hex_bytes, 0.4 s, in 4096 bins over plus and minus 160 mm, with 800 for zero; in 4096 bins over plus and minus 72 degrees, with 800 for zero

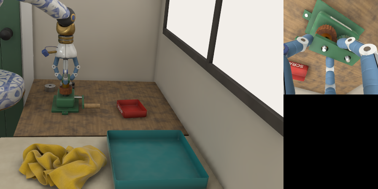R -277 459 1351, 1 100 0, -18 0 98, 45, tips 0 -44 146, 21 10 146, -22 11 146. Base. Camera 586, 3 35 94, 100 -8 0

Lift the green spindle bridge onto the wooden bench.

7D594F5FD800800800CA58008008007FA8117F98048137F9800800800
